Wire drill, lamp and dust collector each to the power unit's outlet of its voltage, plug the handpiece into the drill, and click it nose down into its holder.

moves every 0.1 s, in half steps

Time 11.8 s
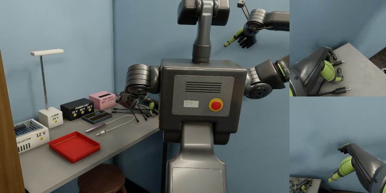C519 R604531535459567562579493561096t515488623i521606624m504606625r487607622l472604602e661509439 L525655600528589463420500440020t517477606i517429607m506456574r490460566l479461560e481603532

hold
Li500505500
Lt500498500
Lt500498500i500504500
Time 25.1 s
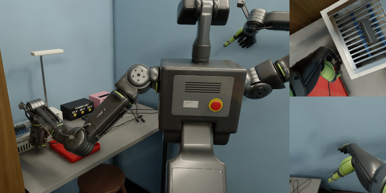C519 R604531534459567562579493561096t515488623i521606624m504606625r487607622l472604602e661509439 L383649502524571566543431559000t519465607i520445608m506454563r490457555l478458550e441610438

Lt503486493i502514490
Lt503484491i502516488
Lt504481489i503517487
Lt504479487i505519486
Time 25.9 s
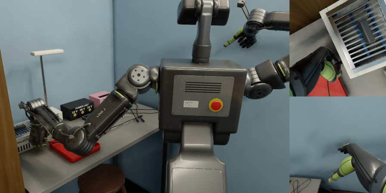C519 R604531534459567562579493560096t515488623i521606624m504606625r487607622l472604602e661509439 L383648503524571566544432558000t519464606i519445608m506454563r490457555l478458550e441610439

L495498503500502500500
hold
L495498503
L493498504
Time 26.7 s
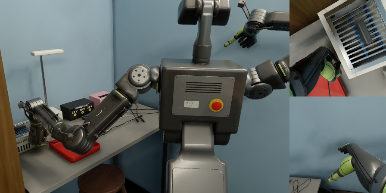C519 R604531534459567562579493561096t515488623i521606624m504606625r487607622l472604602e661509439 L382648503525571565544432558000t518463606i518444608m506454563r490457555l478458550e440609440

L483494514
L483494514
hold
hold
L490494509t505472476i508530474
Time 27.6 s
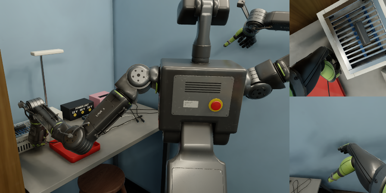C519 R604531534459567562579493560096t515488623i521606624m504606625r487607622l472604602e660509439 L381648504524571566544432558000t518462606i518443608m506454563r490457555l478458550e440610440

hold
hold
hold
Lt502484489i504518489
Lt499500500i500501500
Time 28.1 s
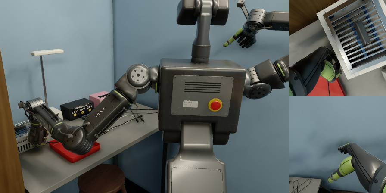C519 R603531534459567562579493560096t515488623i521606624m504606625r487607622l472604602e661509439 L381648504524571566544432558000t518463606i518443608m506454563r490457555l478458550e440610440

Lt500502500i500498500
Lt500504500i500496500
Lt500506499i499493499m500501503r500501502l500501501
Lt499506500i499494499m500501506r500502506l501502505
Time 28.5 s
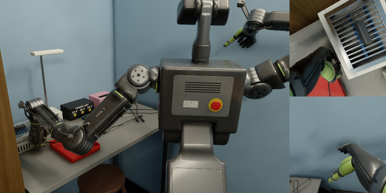C519 R604531534459567562579493561096t515488623i521606624m504606625r487607622l472604602e661509439 L381648503524571566544432558007t518468606i518437608m506455564r490458557l478459551e440610440

Lt500503500i500497499r500501504l500501504
Lm500500506r500503504l501502504
L502496501t500504500i500497500m500501505r500501505l500501504
L504490499t499504500m500501505l501501504
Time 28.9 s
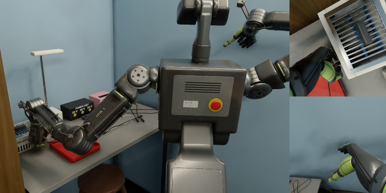C519 R603531534459567562579493561096t515488623i521606624m504606625r487607622l472604602e661509439 L381648503524571566544432558012t518472606i518434608m506456572r490460563l478461557e440610440

L509478496
L514466490r500500502e500490484
L522454487l500500501e501488477
L527442485500502500500e502486475
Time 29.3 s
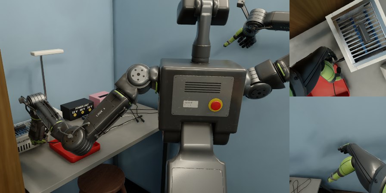C519 R604531534459567562579493560096t515488623i521606624m504606625r487607622l472604602e661509439 L385640501524572566544432558014t517474606i518432608m506457574r490460566l479461559e441608436

L539440493499506502500e498476466
L548446505497510505500e498476467
L560460519497516507500e502488481
L566476536496522509500
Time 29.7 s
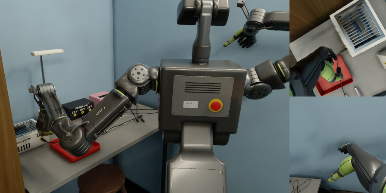C519 R604531534459567562579493560096t515488623i521606624m504606625r487607622l472604602e661509439 L394631501526573563551434556014t517474606i518432608m506457574r490460566l478461559e441604431

L572492553495528512500
L577500564495532515500
L578506570495532515500
L581508571495532515500
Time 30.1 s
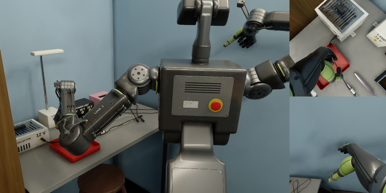C519 R604531534459567562579493560096t515488623i521606624m504606625r487607622l472604602e660509439 L413631515531579552571444543014t517474606i518432608m506457574r490460566l478461560e440605433

L580510569496534517500e477490526
L580510569498534517500e472486531
L581508571500532516500e469486542
L580508569502532516500
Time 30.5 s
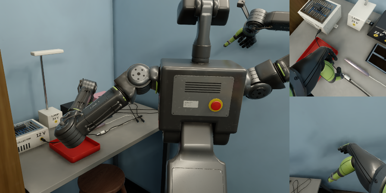C519 R604531534459567562579493560096t515488623i521606624m504606625r487607622l472604602e661509439 L430633530532584543586455524014t517474606i518432608m506457574r490460566l478461560e434602441

L580508569502532516500
L580510569502532516500
L581510571504532516500
L580510569504532516500
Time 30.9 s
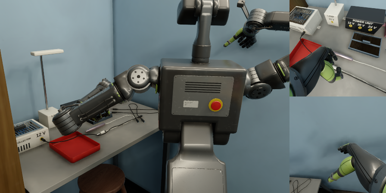C519 R604531534459567562579493560096t515488623i521606624m504606625r487607622l472604602e661509439 L447636545531588537594466502014t517474606i518432608m506457574r490460566l478461560e426599456

L579508565506532515500
L579510565506532515500
L580512567508532515500
L582512569510534514500
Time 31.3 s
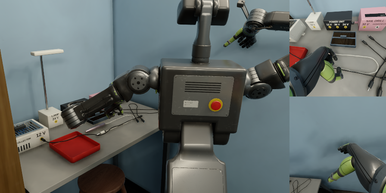C519 R604531534459567562579493560096t515488623i521606624m504606625r487607622l472604602e661509439 L464638559529589535595478477014t517474606i518432608m506457574r490460566l478461560e428602475

L584512567510534514500
L581510565509532512500
L579510564509532512500
L576510562511532512500
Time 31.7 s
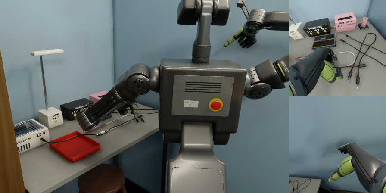C519 R604531534459567562579493560096t515488623i521606624m504606625r487607622l472604602e661509439 L480640572528590534589489456014t517474606i518432608m506457574r490460566l478461560e438611489

L569510556511528510500
L556508546510522508500
L541506533507516504500
L527504520505512503500
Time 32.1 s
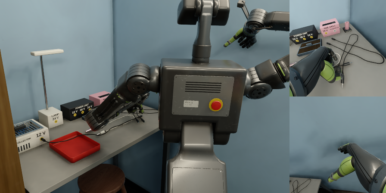C519 R604531534459567562579493560096t515488623i521606624m504606625r487607622l472604602e661509439 L493642583528589535580498440014t517474606i518432608m506457574r490460566l478461560e446615497

L515500513
L505498505502502500500
hold
L500500498
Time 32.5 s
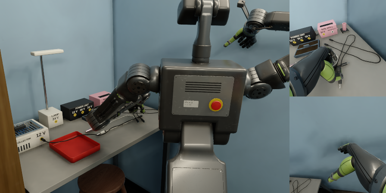C519 R604531534459567562579493561096t515488623i521606624m504606625r487607622l472604602e661509439 L495642584528589536579500438014t517474606i518432608m506457574r490460566l478461560e447616498

hold
L502502501
L504508509
L509516520500502500500
L516526531
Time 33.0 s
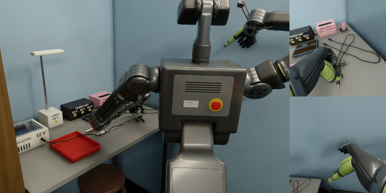C519 R604531534459567562579493561096t515488623i521606624m504606625r487607622l472604602e661509439 L496644586529589535578499438014t517474606i518432608m506457574r490460566l478461560e449616499

L518534533500502500500
L515536529500502500500
L509532519
L501526506
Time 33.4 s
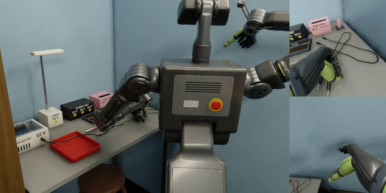C519 R604531534459567562579493560096t515488623i521606624m504606625r487607622l472604602e661509439 L499651592529589535577499437014t517474606i518432608m506457574r490460566l478461560e454619502

L494516493
L489508488
L489502488
L491500490
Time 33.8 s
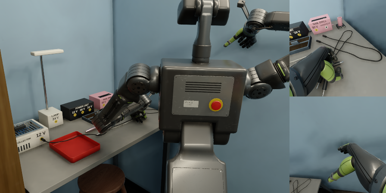C519 R604531534459567562579493561096t515488623i521606624m504606625r487607622l472604602e661509439 L497655591529589535577499437014t517474606i518432608m506457574r490460566l478461560e453619499

hold
hold
L500498498
hold
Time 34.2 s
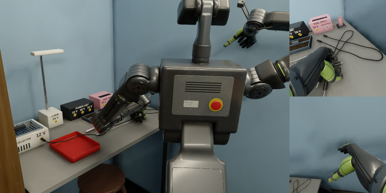C519 R604531534459567562579493561096t515488623i521606624m504606625r487607622l472604602e661509439 L497654590529589535577499437014t517474606i518432608m506457574r490460566l478461560e452619499

hold
hold
hold
L498500499
hold
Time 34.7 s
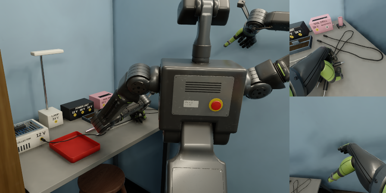C519 R604531534459567562579493561096t515488623i521606624m504606625r487607622l472604602e661509439 L497655590529589535577499437014t517474606i518432608m506457574r490460566l478461560e452619498

hold
hold
hold
L500500498
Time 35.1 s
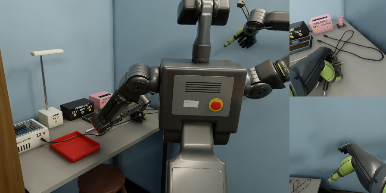C519 R604531534459567562579493561096t515488623i521606624m504606625r487607622l472604602e661509439 L497655590529589535577499437014t517474606i518432608m506457574r490460566l478461560e452619498

hold
hold
L500502500
Lt500495500i500505500
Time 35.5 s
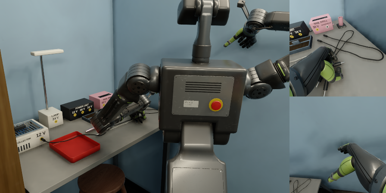C519 R604531534459567562579493561096t515488623i521606624m504606625r487607622l472604602e661509439 L497655590529589535577500437014t517474606i518432608m506457574r490460566l478461560e452619498

hold
Li500505500
Lt500498500i500505500
Li500505500
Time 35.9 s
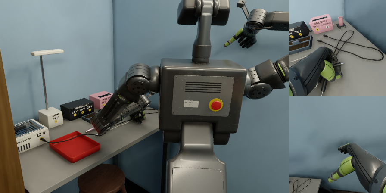C519 R604531534459567562579493561096t515488623i521606624m504606625r487607622l472604602e661509439 L497655590529589535577500437007t517469606i518437608m506457574r490460566l478461560e452619498

Lt500498500i500505500
Lt500502500i501506500
Lt500503500i501506500
Li501506499
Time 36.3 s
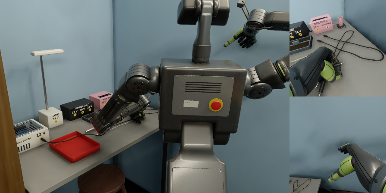C519 R604531534459567562579493561096t515488623i521606624m504606625r487607622l472604602e661509439 L497655590529589535577500437005t517469606i518442609m506457574r490460566l478461560e452619498

Li500506499
Li500506499
hold
Lt500497499i500502498
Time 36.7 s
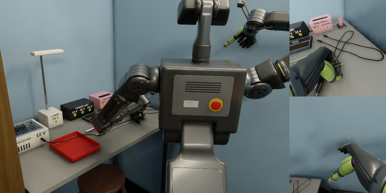C519 R604531534459567562579493561096t515488623i521606624m504606625r487607622l472604602e661509439 L496655590529589535577500437005t517471606i519447608m506457574r490460566l478461560e452619498

Lt501490496i502507495m500500498r500499498l500499498
Lt502485494i503512492m500500497r500500497l501500497
Lt502485493i503514491m500500497l501499497
Lt501485492i502516490m500500497r500500497l501499497
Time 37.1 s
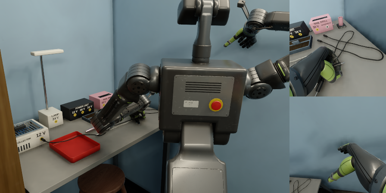C519 R604531534459567562579493561096t515488623i521606624m504606625r487607622l472604602e661509439 L497655590529589535577500437001t518467606i520447608m506457572r490460564l479461557e452619498

Lt501485492i503517489m500500497r500500497
Lt501485491m500500497l500500498
Li504518488m500500497r500500497l500500498
hold
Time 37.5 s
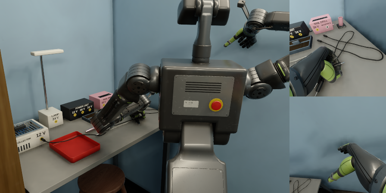C519 R604531534459567562579493561096t515488623i521606624m504606625r487607622l472604602e661509439 L497655590529589535577500437000t518467607i519446609m507457568r490460561l479460555e452619498

Lt501484491m500500497r500499497l500499498
hold
L500498500t502479487i505522483m500500497l500499498
Lt503478485i506523481m500499498r499499499
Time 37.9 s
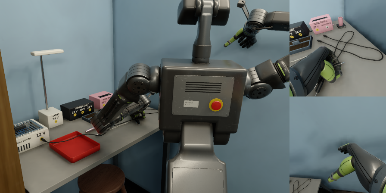C519 R604531534459567562579493561096t515488623i521606624m504606625r487607622l472604602e661509439 L497654590529589535577500437000t518467607i519447609m507456565r490459558l478459552e452619498

L500494500t503477485l500499499
L500484498500502502500t502478486m500499499r500499499
L498476500t502482489i505520485m500499498r500499498l500499499
L500474500t501487492i504516489
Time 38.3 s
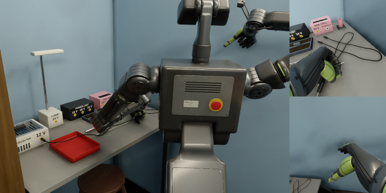C519 R604531534459567562579493561096t515488623i521606624m504606625r487607622l472604602e661509439 L497652590529589535577500436000t518466607i519447609m507455563r490458557l478458551e452618499

L500476500t501489493i503514490r500499499
L500480500
L500486500m500500501
L500492500
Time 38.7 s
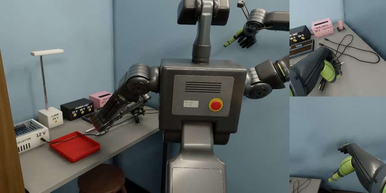C519 R604531534459567562579493561096t515488623i521606624m504606625r487607622l472604602e661509439 L497648590529589535577500436001t518466607i519446609m507455562r490457555l478457550e452618500

hold
hold
L501498494500500498500
L503498487497498497500
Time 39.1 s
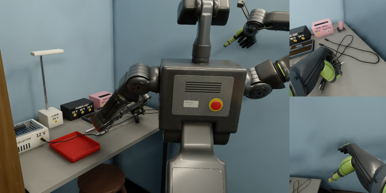C519 R604531534459567562579493561096t515488623i521606624m504606625r487607622l472604602e661509439 L497648590529589535577500436001t518466607i519446609m507455562r490457555l478457550e451618500

L505498478495496495500
L509496469492496494500
L509496461490494494500
L509494453490492492500e494502485
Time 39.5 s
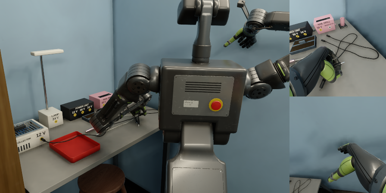C519 R604531534459567562579493561096t515488623i521606624m504606625r487607622l472604602e661509439 L498647583531590531579493439001t518466607i519446609m507455562r490457555l478457550e451619498

L508494447489492490500e490502482
L503494444491492490500e488504476
L501494442492490492500e489504472
L495492444492490494500e489502472
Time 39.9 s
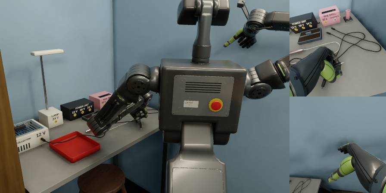C519 R604531534459567562579493561096t515488623i521606624m504606625r487607622l472604602e661509439 L500646571536589528582484445001t518466607i519446609m507455562r490457555l478457550e449619492

L491490445492492494500e485500471
L489490447494492493500e483498471
L479484456494490493500
L468480462492490492500
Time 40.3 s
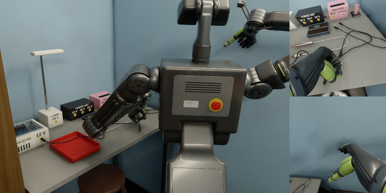C519 R604531534459567562579493561096t515488623i521606624m504606625r487607622l472604602e661509439 L498644560538589526584478451001t518466607i519446609m507455562r490457555l478457550e445619486

L454474472491490490500
L440468479489490488500
L422460482489490486500
L415456481490490484500e442442456
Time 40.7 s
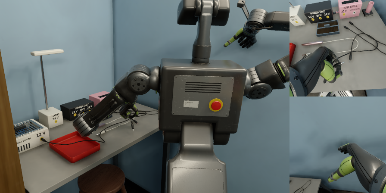C519 R604531534459567562579493561096t515488623i521606624m504606625r487607622l472604602e661509439 L484637554545587523586466461001t518466607i519446609m507455562r490457555l478457550e436612479

L428460482492492485500e451446458
L442466483493494489500
L449472483494496491500
L451472485494496491500
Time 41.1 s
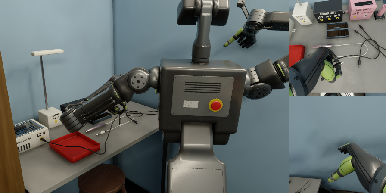C519 R604531534459567562579493561096t515488623i521606624m504606625r487607622l472604602e661509439 L470630550552583521584456467001t518466607i519446609m507455562r490457555l478457550e428602470

L450472481494496491500t501485491i504517488l500501501
L449474477494496491500t501483490i504519486
L451474477496496491500t502481488i505521484
L453474476496496493500t502479486i505523482
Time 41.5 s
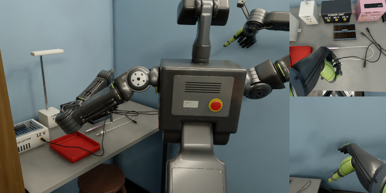C519 R604531534459567562579493561096t515488623i521606624m504606625r487607622l472604602e661509439 L461625545556581519582450471001t518466607i519447609m507455562r490457555l478458551e427601462

L453474474494498493500t502477484i506524480e499494469
L454474472494498493500t502476483i506525478e492480467
L454474472497498495500e497484468
L454474472497498495500t502479486i505522482l501500499e497484468
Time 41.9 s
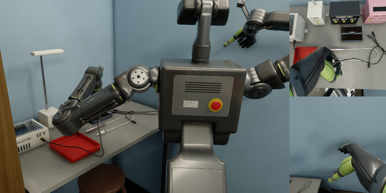C519 R604531534459567562579493561096t515488623i521606624m504606625r487607622l472604602e661509439 L449618539561578518579444474000t518466607i519447610m507455562r490457555l478458551e427598455

L456476469497498495500t501483490i504519486m500500499r499499499l500499499e497482468
L456476469t500488493i503515490e496480466
L458476469500498498500e498480467
L459476467499498496500t501488493l501500500e500480467
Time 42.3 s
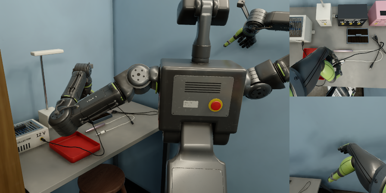C519 R604531534459567562579493561096t515488623i521606624m504606625r487607622l472604602e661509439 L440614532563576517578442476001t518466607i519447610m507455562r489456555l477457550e426594448

L459476467e501480469
L457476465m500500501r500500501l501501501e504488474
L459476465498498500500
L459478465
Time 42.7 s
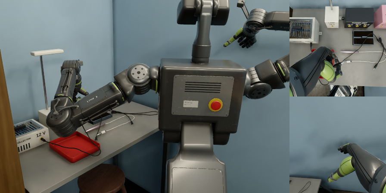C519 R604531534459567562579493561096t515488623i521606624m504606625r487607622l472604602e661509439 L430608523564575518577440477001t518466607i519447610m507455562r490456555l478458551e427592442

L459480465500498500500
L459480465500496500500e505492476
L459482467e501478471
L456482463500496502500e504484474
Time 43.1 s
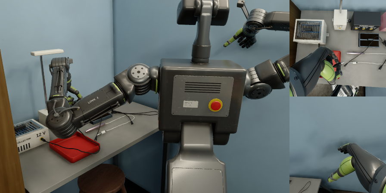C519 R604531534459567562579493561096t515488623i521606624m504606625r487607622l472604602e661509439 L421605516563575519577440479001t518466607i519447610m507455562r490456556l478458551e428590437

L445486458500490502500e509498477
L436496454500482500500e512504481
L438510463500476498500e512506483
L445526478500470498500t501486492i503516489e513508485
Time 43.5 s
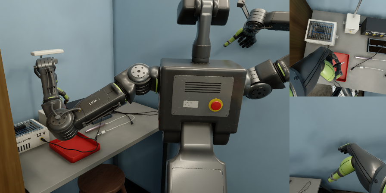C519 R604530534459567562579493561096t515488623i521606624m504606625r487607622l472604602e661509439 L407604506561575528579440488001t518466607i519447610m507455562r490456556l478458551e430591433

L463544501500466498500t501484490i504518486
L479556517500464498500
L493562530500462498500t501482489i504519485
L501564541500462498500t502480487i505521483
